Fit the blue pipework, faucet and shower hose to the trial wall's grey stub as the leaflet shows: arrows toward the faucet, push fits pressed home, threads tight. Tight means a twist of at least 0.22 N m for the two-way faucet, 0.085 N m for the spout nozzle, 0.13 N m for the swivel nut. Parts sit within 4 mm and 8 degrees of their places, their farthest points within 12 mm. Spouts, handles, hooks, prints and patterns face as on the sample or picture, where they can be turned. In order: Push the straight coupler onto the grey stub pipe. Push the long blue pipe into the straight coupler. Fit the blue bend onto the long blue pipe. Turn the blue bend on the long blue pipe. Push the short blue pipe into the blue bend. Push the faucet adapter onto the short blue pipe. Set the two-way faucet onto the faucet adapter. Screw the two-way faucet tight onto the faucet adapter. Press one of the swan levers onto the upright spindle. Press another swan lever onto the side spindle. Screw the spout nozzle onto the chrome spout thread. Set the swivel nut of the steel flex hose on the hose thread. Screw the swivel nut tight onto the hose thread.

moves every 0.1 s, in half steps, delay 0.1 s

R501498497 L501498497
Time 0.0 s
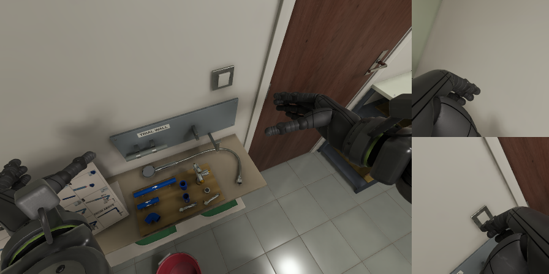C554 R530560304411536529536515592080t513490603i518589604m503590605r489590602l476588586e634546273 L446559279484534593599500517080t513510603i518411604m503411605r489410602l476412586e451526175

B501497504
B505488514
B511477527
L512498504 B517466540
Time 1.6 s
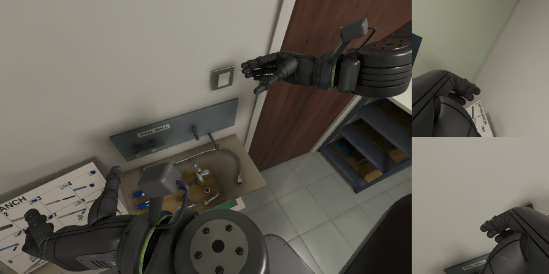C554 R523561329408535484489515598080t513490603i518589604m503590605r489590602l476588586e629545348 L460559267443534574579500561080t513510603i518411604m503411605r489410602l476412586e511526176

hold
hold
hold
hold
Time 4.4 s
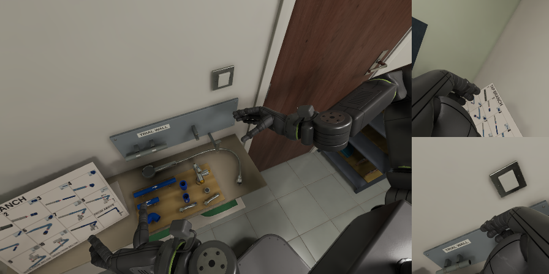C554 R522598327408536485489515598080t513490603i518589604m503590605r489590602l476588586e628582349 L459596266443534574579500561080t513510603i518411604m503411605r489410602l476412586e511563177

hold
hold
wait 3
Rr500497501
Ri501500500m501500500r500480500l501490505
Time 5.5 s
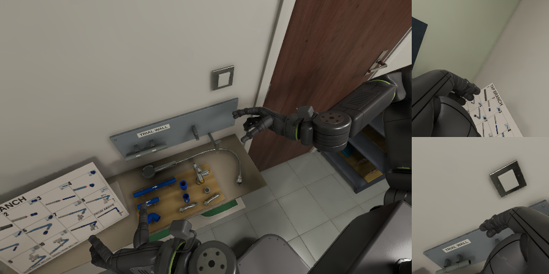C554 R522598327408536485489515598080t513490603i520589604m505590605r491537577l481540581e628583349 L459596266443534574579500561080t513510603i518411604m503411605r489410602l476412586e512564177

Rr501499490
Rr500500498l500500495
Rr500501496l500500497
Li499500500m500508500r500503501
Rr500500498l500500499 Li497500500m500529494r500520500l501510505
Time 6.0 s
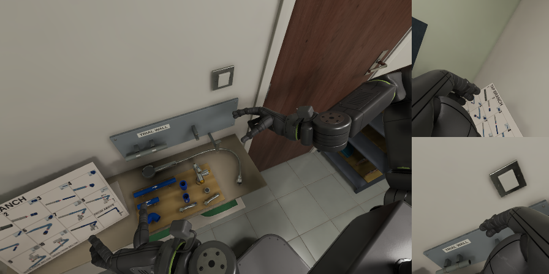C554 R522598327408536485489515598080t513489603i520589604m505590605r492534557l482532551e628583349 L459596266443534574579500561080t513510603i518411604m503411605r489410602l476412586e512564177

Li496500500m501546476r501549484l504536503
Li496500500m502541464r502551462l506553484
Lm502523468r502532458l505542462
Rl500501500 Ll502518463
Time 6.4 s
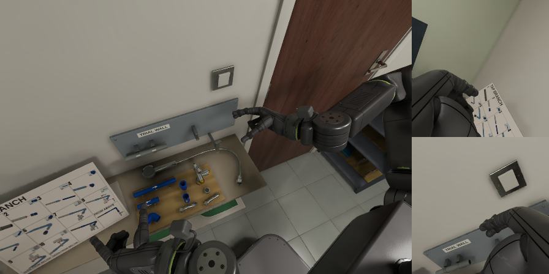C554 R522598327408536485489515598080t513489603i520589604m505590605r492533556l482532551e628583349 L459596266443534574579500561062t513510603i513411604m505460577r491464577l481460581e512564177

Lm500502493l501502481
Lm500500495
R504500499498500501500 L504500499t500497501i500508501r500500496l500500497
R504500499491500499500 L506502498503496497500t500491501i500514501
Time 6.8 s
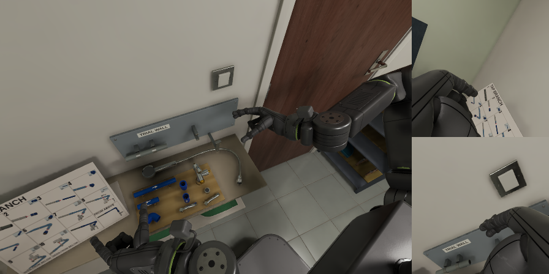C554 R522598327408536485489515598080t513489603i520589604m505590605r492533556l482533550e628583349 L459596266443534574579500561060t513511603i513412604m505463564r492467559l483468553e512564177

R503504501482500499500 L507504497507490491500t500489501i500515501
R502508506466502496500 L509510496515482483500t500488500i500513500
R503512507454502497500 L512514497522476474500t500489500i500506500
R504512509445502496500 L514518498526468468500t500488500i500505500
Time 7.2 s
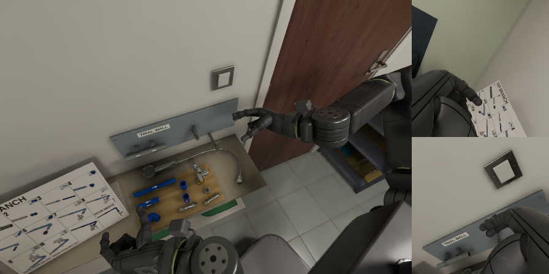C554 R522599328408534480490528595080t513489603i520589604m505590605r492533556l482533551e629584349 L460598266440534572574491566038t513497604i513430605m505463563r492467556l482468550e511563179

R504514509440502496500 L516520498530464462500t500493500i500508500
R504514509438502495500 L518522497532462461500t500501500i500501500
R503516507438502495500 L517522495532462461500t500499500i500501500
R503516507439502494500e509526512 L516522496532462461500t500488499i501512498m500500499r500499499l500500499
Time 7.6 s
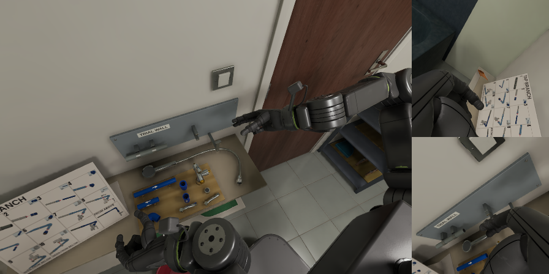C554 R522602329409528470493561579080t513489603i520589604m505590605r492533556l482533551e631589352 L462601265433536565553463576029t513491605i513434605m505463562r492467556l482468550e510560184

R501516508439502494500e509528512 L516522496531462459500t499500500i500501500m501500500l500499500
R501516508439502494500e509530512 L516522496531462459500t500499500
R503518507439502494500 L516522496531462459500t500503500m500500501e505490517
R503516507438502497500 L516522496532462461500r500500501e512486514
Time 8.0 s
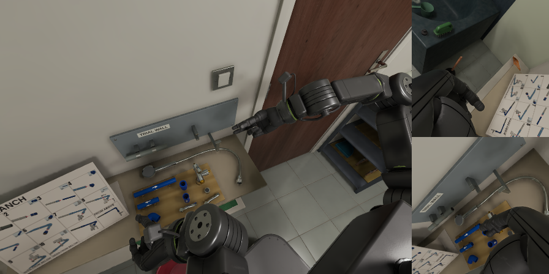C554 R522604331409518463496586551080t513489603i520589604m505590605r492533556l482533551e632594354 L464606264428541556523439575025t512487605i513436605m506463562r492466555l482467550e508560187

R503516507438502497500 L516522496532460461500i500499500e506494509
R503516507438502497500 L516522496532460461500e490506502
R502518506439502494500 L514522497533462459500
R502516506439502494500 L514522497533462459500
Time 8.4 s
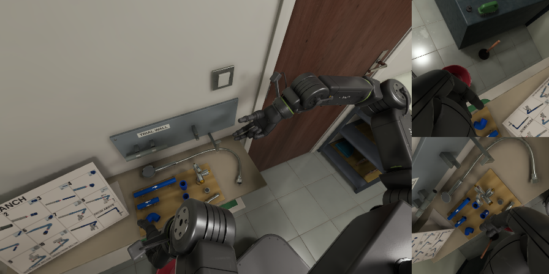C554 R522607332409505460499599515080t513489603i520589604m505590605r492533556l482533551e633601356 L467610264426549547489423563025t513487604i513435605m505463563r492466556l482467550e509559188

R502516506439502494500 L513522495532462461500
R502516506440502496500 L513520495532462461500
R504518505440502496500 L515520494532462461500
R502518506438502497500 L513520495533462459500
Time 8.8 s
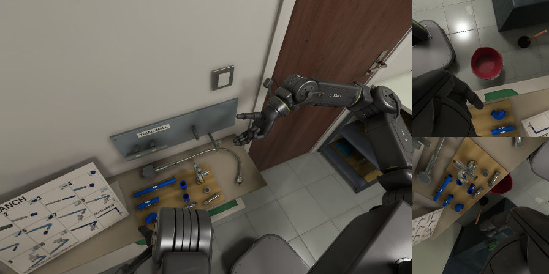C554 R522610333408494461503597477080t513489603i520589604m505590605r492533556l482533551e633609357 L469615263429558540457419540025t513487604i513435605m505463563r492466556l482467550e505563186

R501516504438502495500 L513522495531462459500
R502516506438502495500 L513522495532462461500
R503516503439502494500 L513522495532462461500
R504518505440502496500 L513522495532460461500
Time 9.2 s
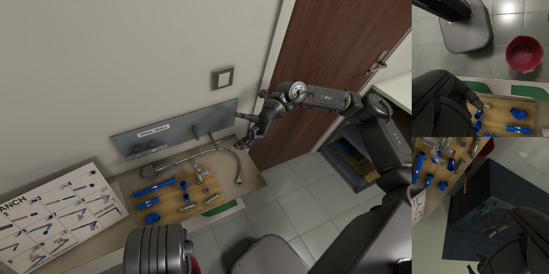C554 R522613335407483468505582442080t513489603i520589604m505590605r492533556l482533551e634618358 L471619262436567537432428512025t513487604i513435605m505463563r492466556l482467550e501569181

R504518505440502496500 L513522495531462459500
R504522505439502494500 L513522495531462459500
R506526504439504492500 L515522494531462459500
R510532504440502490500 L513524495529462460500e484568459
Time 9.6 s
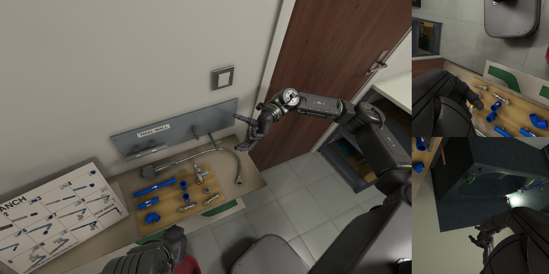C554 R522616336406476477506555416080t513489603i520589604m505590605r492533556l482533551e635627358 L473623261445575536417448481025t513487604i513435605m505463563r492466556l482467550e498577174

R514538503440502490500 L514528497526464457500e484566465
R515540505441502487500 L514532503522468452500
R515542505441502487500e519544488 L514538507516470448500
R515542505441502487500 L513542510513474445500
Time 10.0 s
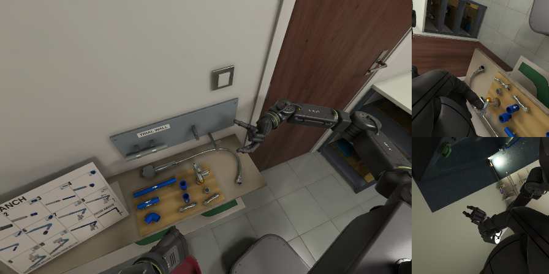C554 R524623337404476488507520402080t513489603i520589604m505590605r492533556l482533551e637636356 L476629261459583538413477456025t513487604i513435605m505463563r492466556l482467550e495588167

R515540505439502488500 L513546512509476442500
R513540506439502488500 L513546512509478442500
R513540506441502487500 L513546512508478441500
R515540505441502487500 L513548512508478441500
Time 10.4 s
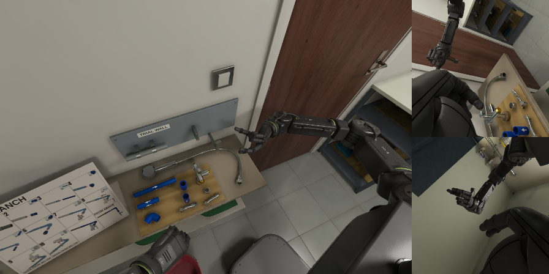C554 R526630339402481497506482402080t513489603i520589604m505590605r492533556l482533551e641644354 L479637264484591539419510443025t513487604i513435605m505463563r492466556l482467550e492595167

R515540505441502487500 L512548513507476441500
R515540505439502488500 L507550519505474442500
R513540506439502488500 L502550527499474444500
R513540506441502487500 L495554536494472447500
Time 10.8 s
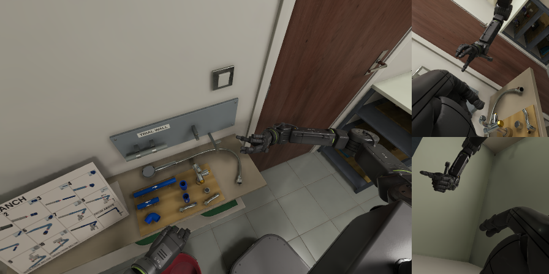C554 R529638340401490504502447415080t513489603i520589604m505590605r492533556l482533551e644652350 L481646267512590542437539433025t513487604i513435605m505463563r492466556l482467550e488602167

R513540506441502487500 L491554547489472446500
R514540507441502487500 L487556553485470448500
R514540507441502487500 L484556556483470447500
R514540507441502487500 L484556556481470447500
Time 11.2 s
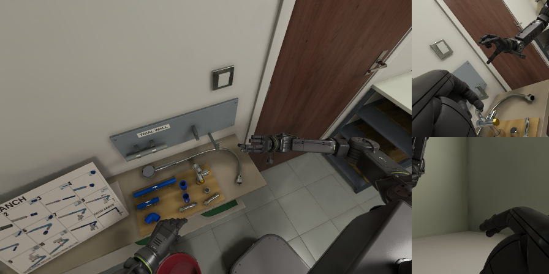C554 R530645342400500507496420440080t513489603i520589604m505590605r492533556l482533551e648659345 L480656275534585539466551421025t513487604i513435605m505463563r492466556l482467550e482614173

R516538507441502487500e520526475 L484556556481470447500
R514538507439502488500e519526473 L484556556482470449500
R514540507439502488500e519526473 L482558557482470449500
R514540507441504487500 L484558556482470449500
